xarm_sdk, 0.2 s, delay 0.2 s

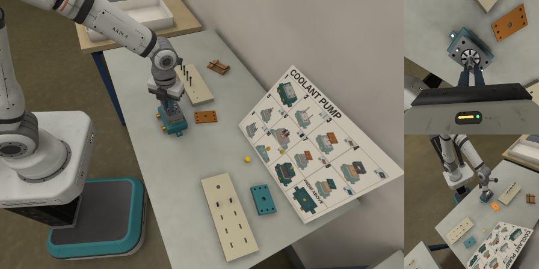R 477 157 108, 1 1 -100, 91 -41 0, 11. Base. Camera 526 -362 693, 9 56 -83, 100 -8 5
arm.set_servo_cartesian([476.5, 157.0, 108.2, 179.9, -0.6, 66.0])
arm.set_gripper_position(84)
base.move(0.0, 0.0, 0.0)

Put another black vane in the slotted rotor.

arm.set_servo_cartesian([511.4, 97.6, 134.7, 179.6, -0.4, 72.2])
arm.set_gripper_position(107)
